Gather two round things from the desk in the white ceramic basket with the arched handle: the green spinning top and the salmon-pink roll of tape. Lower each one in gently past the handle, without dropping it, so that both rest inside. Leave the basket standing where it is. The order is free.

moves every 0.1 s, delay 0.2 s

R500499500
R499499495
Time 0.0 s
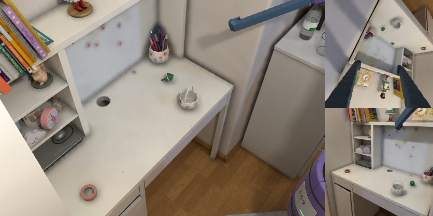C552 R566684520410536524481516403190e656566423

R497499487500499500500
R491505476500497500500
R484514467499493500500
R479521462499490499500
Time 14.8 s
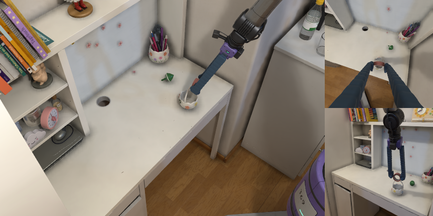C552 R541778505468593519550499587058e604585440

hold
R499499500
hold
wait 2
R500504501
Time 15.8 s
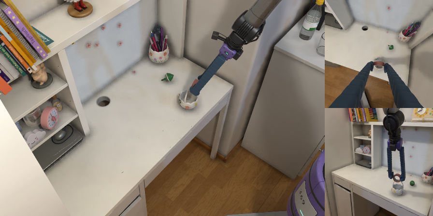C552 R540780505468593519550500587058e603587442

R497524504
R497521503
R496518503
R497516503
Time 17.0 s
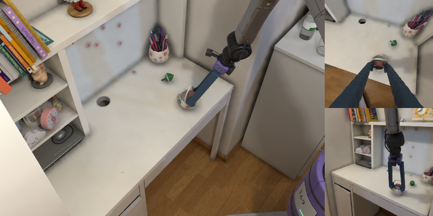C552 R537803507468593519550500587058e592604456

hold
R500499500500501500518
hold
hold
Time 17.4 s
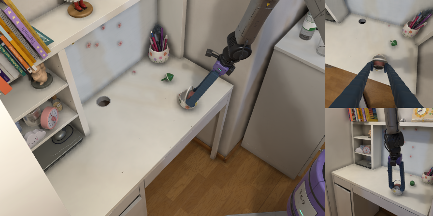C552 R537803507468593519550499587058e592604456

hold
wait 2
R502495500
R503490499
R503482501
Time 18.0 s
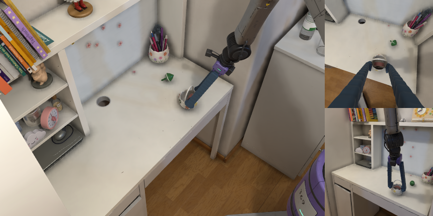C552 R537804507468593519550499586076e592604456

R503476503499499500500
R501477505499498500500
R500481506500497500500
R498485507500497499500
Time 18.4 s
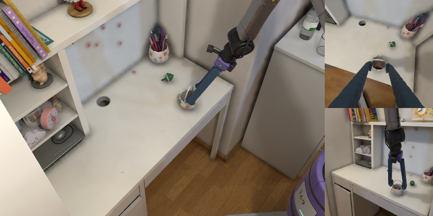C552 R538797508468593519550500587076e595599453

R497487508500496499500
R496487510500495499500
R495486510499495499500
R492485514500494499500
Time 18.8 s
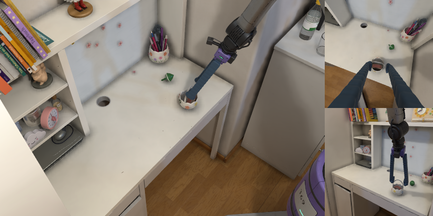C552 R537790511468593517546499589076e598596451

R490485517500493499500
R486485522500491499500
R480487532500488498500
R475492540500485498500
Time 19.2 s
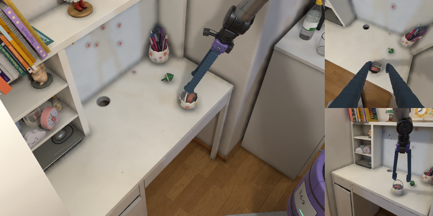C552 R534785517468594514537499593076e600596451

R472500544500484498500
R471508543500485498500
R471516540500485499500
R472523537501485499500
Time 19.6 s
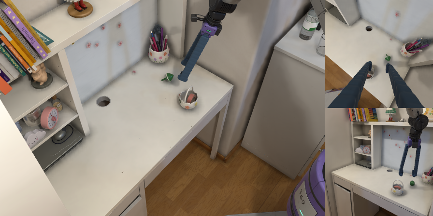C552 R524782533470595506517500599076e596606460

R476528531502486500500
R479529523502487500500
R486523515502491501500
R492514507502495502500
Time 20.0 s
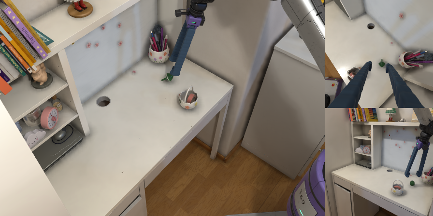C552 R513791548475597497494501600076e587630474

R497504502502498502500
hold
hold
hold
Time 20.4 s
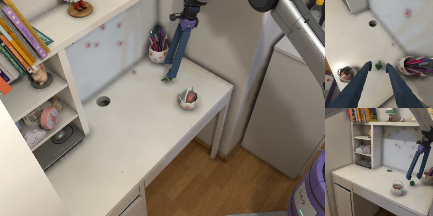C552 R508799552475597495484501599076e584641478

hold
R500504500500501500496
R499510500500501500492
R499517500500502500500
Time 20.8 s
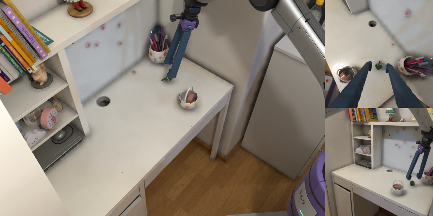C552 R508799552474597496485500599076e584640478

R498522500500503500500
R498523500
R498521500
R498517500
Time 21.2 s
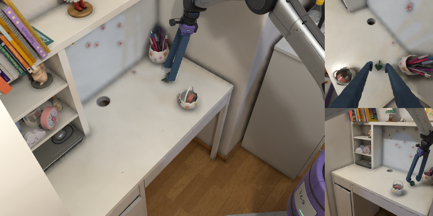C552 R508806552475597496488500599068e582645479

R498513500
R499509499
R500504499
R500500500
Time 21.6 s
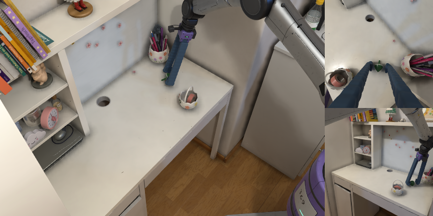C552 R507815553475597497488500599068e581651481

R500499500
R500499500500500500477
hold
hold
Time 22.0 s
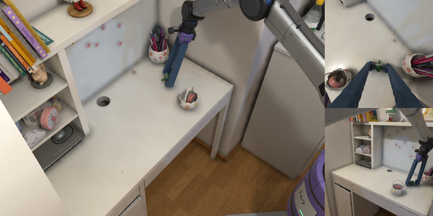C552 R506816552474597497488500599068e581652481

R501498500500500500495
hold
hold
R500499500
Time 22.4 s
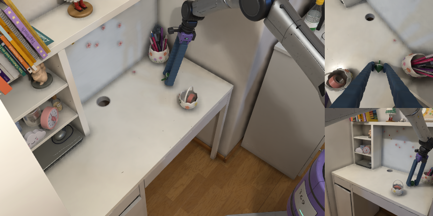C552 R506816552475597497488500599047e581652481

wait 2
R500495499
R498490498
R491482491
R484478481
R481480467
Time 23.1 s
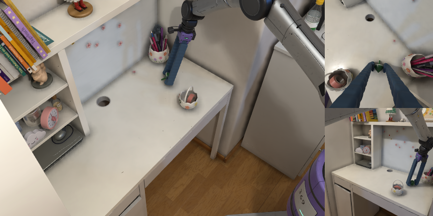C552 R506815552474597497488500599047e581650481

R483485456
R488491449
R494494447
R500498448
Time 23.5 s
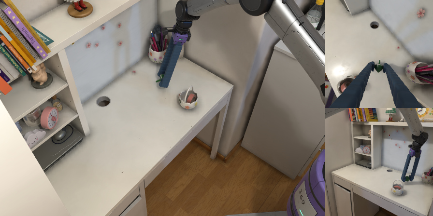C552 R498807539474597498488499599047e576639472

R504500447
R507501448
R510502448
R513504448
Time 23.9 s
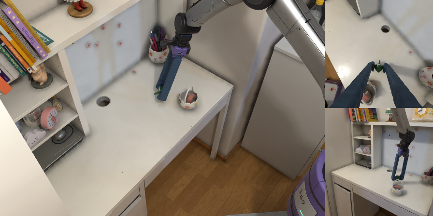C552 R497807516474597498488499599047e573626461

R514506450
R514508455
R514511462
R510512478
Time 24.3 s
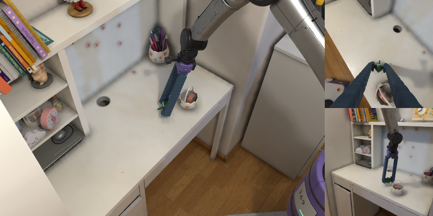C552 R502809493474596498488499599047e572617452

R504512492
R501509499
R500504500
R501500500
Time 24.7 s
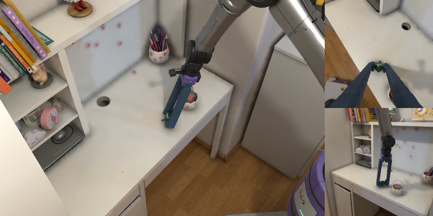C552 R506815483474597497488500599047e569617450

hold
hold
hold
R501499500500500500519
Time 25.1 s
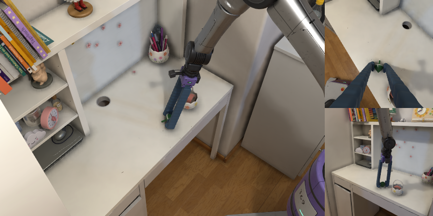C552 R506816483474597497488500599047e569618451

hold
hold
R500498500
hold
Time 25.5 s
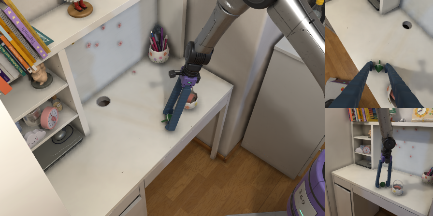C552 R506816483475597497488500599066e569619451

hold
hold
hold
R499495498500500497500
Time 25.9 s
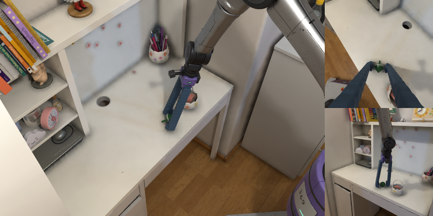C552 R506816483475597497488500599066e569618451

R498491498501500494500
R498489499501500492500
R499488501501500491500
R499487501502500490500
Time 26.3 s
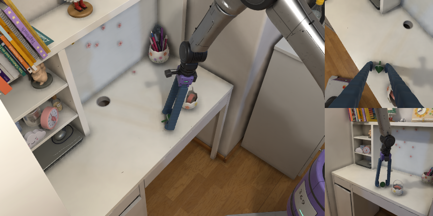C552 R505814482480598497488500599066e567618448

R498487500502500489500
R495486499502500486500
R492484500502500483500
R487486499503500481500
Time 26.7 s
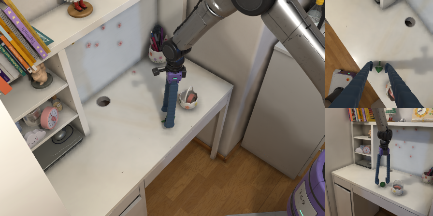C552 R504809482495600499488500599066e562618442

R483491499503500481500
R482496498503500482500
R483497497502500484500
R485498497502500487470
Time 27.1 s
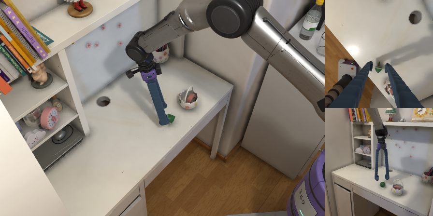C552 R498804482523597502488500599066e547630435

R489499498502499490500
R493499498501499493500
R497499498
hold
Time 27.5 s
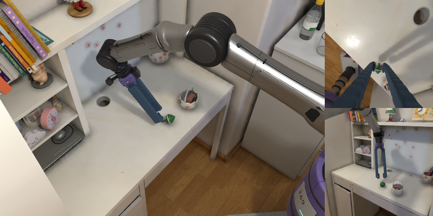C552 R492803481541591505488500599036e534653432

hold
hold
R500499500
hold
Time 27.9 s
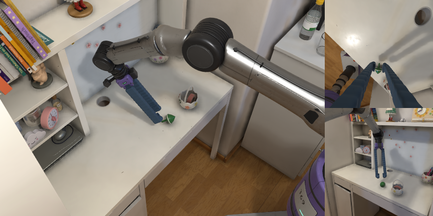C552 R492803481542591505488500599036e532657431

hold
hold
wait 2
R502498500
hold
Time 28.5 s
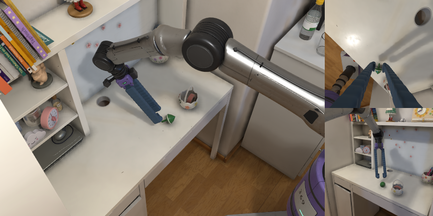C552 R492803481542591505488500599036e532657431

hold
hold
R504505501500500500493
R508511501500500500488
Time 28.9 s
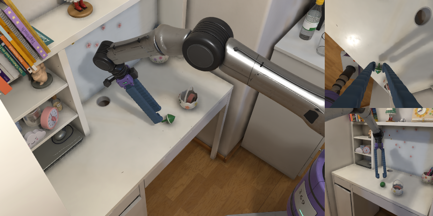C552 R492803481542591505488500599036e532657431

R513518502
R515521502
R512517501
R507510501
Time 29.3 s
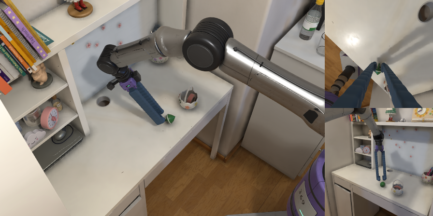C552 R496810482542590505488500599024e532658432

R506503501
R508498501
R509493501
R509490501
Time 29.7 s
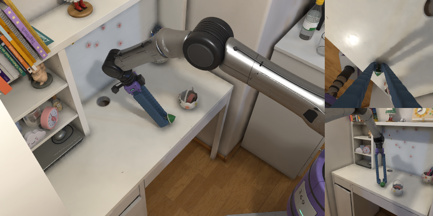C552 R499814482542591505488500599024e533658433

R508490501
R509490501
R509492501
R510494501
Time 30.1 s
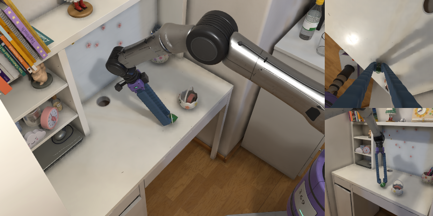C552 R503811483542591505488500599024e535653434

R508498501
R507502501
hold
hold
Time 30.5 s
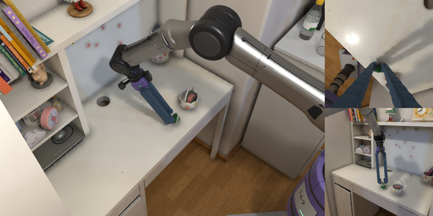C552 R506810483542591505488500599024e537649434

R500498499500500500476
hold
R501498500
hold
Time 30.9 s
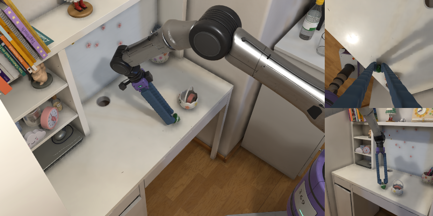C552 R506810483542591505488500599017e537649434

hold
hold
R501495500
R501489501500501500500
R501476504501503502500
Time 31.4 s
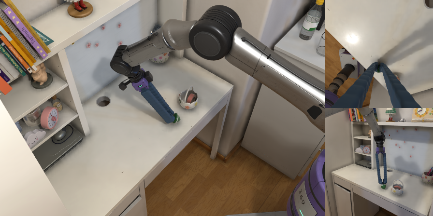C552 R507810483542591505488500599007e537649434

R501465508501505504500
R502459514501509507500
R503461521501514510500
R504465526501515511500
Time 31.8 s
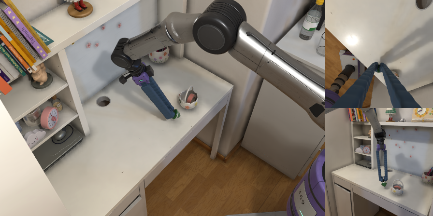C552 R507802485539592505492498600007e541641435

R505469530502515511500
R506474534502515510500
R508478537503515510500
R510484540503515511500
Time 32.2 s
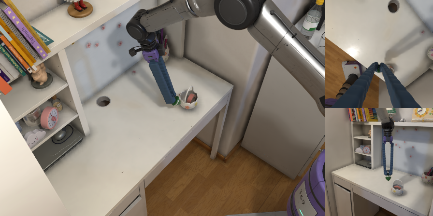C552 R508787496525597500513497599007e555625441

R513491538503515511500
R518502531503514511500
R520511522503512509500
R516512510503509507500
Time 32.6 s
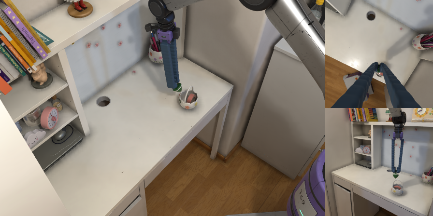C552 R512780512509600499536498593007e569617449

R510510502502506504500
R505505498
hold
hold
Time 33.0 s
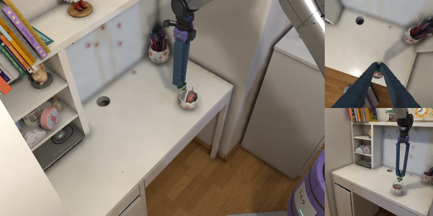C552 R519786518497600502550500587007e578612453

R500498500499500500500
hold
hold
R503503499
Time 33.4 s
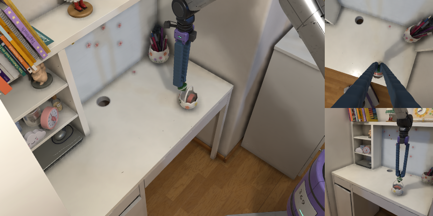C552 R519786518497600502550500587007e577612453

R505507498500501500500
R508513497
R509517495
R508518496
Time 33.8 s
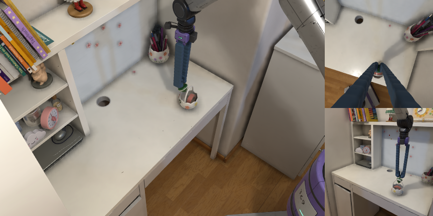C552 R520788517497600502550500586007e578613453

R507518497
R504516498
R502514499
R501510499
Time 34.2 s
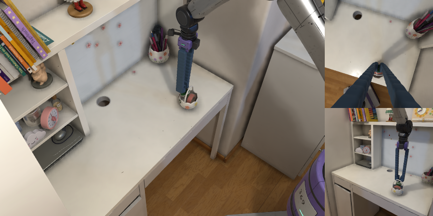C552 R523796516497600502551500586007e577615455

R502508499
R502505500
R501502500
R500500500
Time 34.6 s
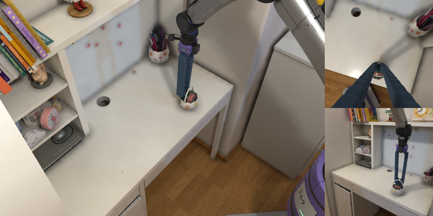C552 R524801515497600501551500586007e576618457

R500499500
hold
hold
R501498500500500500511
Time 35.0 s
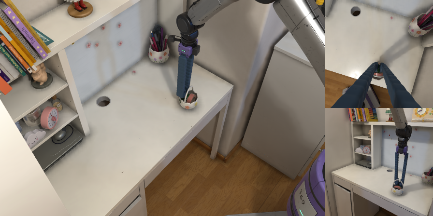C552 R524803515497600502551500586007e575619457

hold
hold
hold
hold
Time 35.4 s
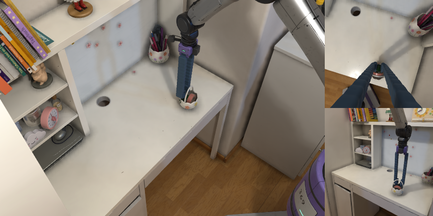C552 R524802515497600502551500586018e575619457

hold
R500496500
R499491501
R498480501501500501500
R499470500502500502540
R502462496505500504540
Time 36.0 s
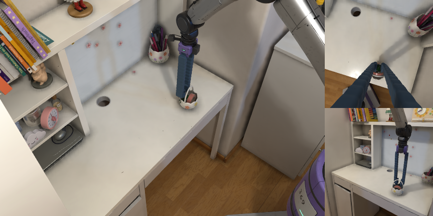C552 R523801516497600502551500586018e576618457

R506460493509500507540
R511461488511500509540
R515463484512501510540
R517467483511501510540
